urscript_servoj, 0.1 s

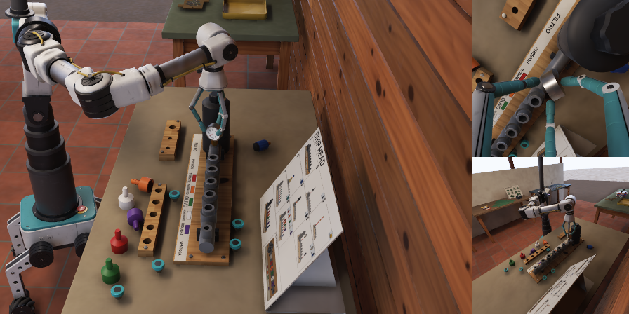R joints 102 74 -83 84 -90 102 -155, 528 -469 157, 0 0 -100, 97 -25 0, 41, tips 0 -27 200, 23 13 199, -23 13 199. Torso joints 269. Base. Camera 132 -1836 1024, 27 78 -56, 95 -31 2
servoj([1.7874, 1.2839, -1.4568, 1.4725, -1.5687, 1.7889, -2.7014])
rq_move(196)
set_thumb([0.000, -0.027, 0.200])
set_index([0.023, 0.013, 0.199])
set_middle([-0.023, 0.013, 0.199])
set_torso([0.269])
set_base([0.000, 0.000, 0.0000])

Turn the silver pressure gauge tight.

servoj([1.7858, 1.2836, -1.4568, 1.4714, -1.5685, 1.7880, -2.6959])
rq_move(197)
set_thumb([0.000, -0.025, 0.200])
set_index([0.022, 0.013, 0.199])
set_base([0.000, 0.000, -0.0002])
